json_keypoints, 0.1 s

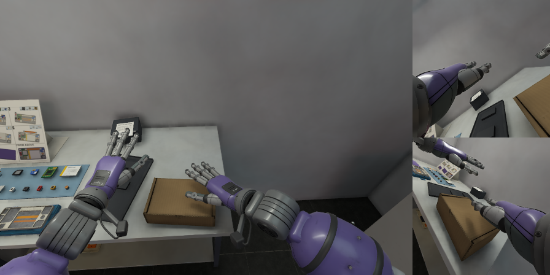R 487 -5 49, 19 31 -93, 77 53 34, 49, tips 68 88 87, 34 146 93, 6 157 98, -23 148 93. L 548 222 116, 67 -1 -74, -74 7 -67, 49, tips 69 -87 87, 34 -145 95, 6 -157 97, -23 -148 93. Base. Camera 190 0 548, 76 0 -65, 0 -100 0
{"right": {"points": [464.0, -42.0, 160.7, 460.8, -23.2, 37.3, 513.8, 13.4, 60.5], "thumb": [67.8, 88.1, 87.2], "index": [34.3, 146.2, 93.1], "middle": [5.6, 157.2, 97.5], "ring": [-23.3, 148.0, 93.1]}, "left": {"points": [467.1, 223.3, 204.9, 522.3, 224.2, 92.9, 573.0, 219.2, 139.0], "thumb": [69.0, -87.3, 86.6], "index": [34.3, -145.1, 94.6], "middle": [5.7, -157.0, 97.2], "ring": [-23.2, -148.3, 93.0]}, "base": [0.0, 0.0, 0.000]}

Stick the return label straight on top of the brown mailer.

{"right": {"points": [443.6, -86.3, 177.6, 437.7, -68.3, 54.2, 495.1, -36.6, 75.3], "thumb": [68.2, 87.4, 86.2], "index": [34.4, 146.5, 92.6], "middle": [5.6, 157.4, 97.5], "ring": [-23.4, 148.7, 92.5]}, "left": {"points": [513.8, 241.4, 214.6, 570.7, 246.8, 103.6, 620.8, 247.0, 150.6], "thumb": [68.4, -87.9, 86.4], "index": [35.0, -145.3, 93.2], "middle": [5.7, -157.0, 96.4], "ring": [-22.7, -148.2, 92.7]}, "base": [-0.1, 0.1, 0.000]}
